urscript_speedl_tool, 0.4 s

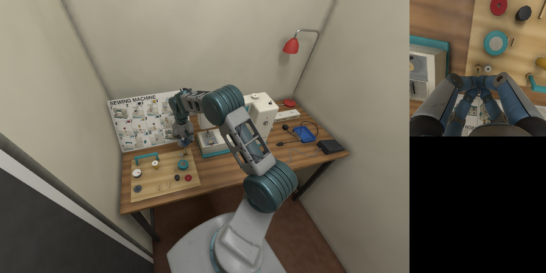R -107 704 602, 0 100 0, -94 0 33, 0, tips 0 -8 158, 10 0 158, 0 11 158, -9 0 157. Base. Head -26 47. Camera 1533, 0 74 68, 100 0 0

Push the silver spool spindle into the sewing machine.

speedl(in_tool([0.002, -0.002, -0.182, -0.38, -0.49, 0.00]), a=5)
rq_move(255)
set_thumb([0.000, 0.000, 0.000])
set_index([-0.005, 0.000, -0.003])
set_middle([0.000, -0.003, -0.003])
set_ring([0.003, 0.003, -0.001])
set_base([0.000, 0.000, 0.000])
set_head([0.00, 0.00])
